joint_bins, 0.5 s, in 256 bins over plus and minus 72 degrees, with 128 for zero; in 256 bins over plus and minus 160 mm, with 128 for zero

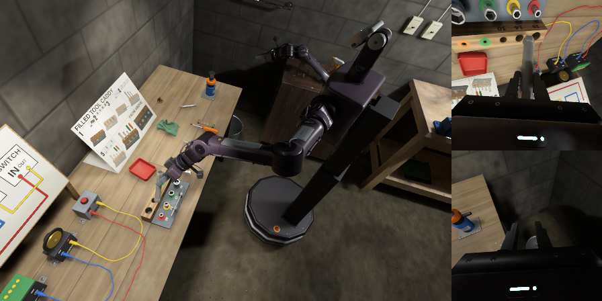R joints 18 34 -4 107 -45 -53 -116, 643 -279 221, 83 3 -56, 3 -100 -1, 30. L joints 35 104 -56 90 -42 -22 102, 416 738 189, 35 59 -73, -47 78 40, 23. Torso joints 796. Base. Camera -28 1031 1100, 31 -52 -79, -76 -64 13

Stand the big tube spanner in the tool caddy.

128 128 128 128 128 128 128 70 133 120 129 100 123 149 145 0 128 128 128 128
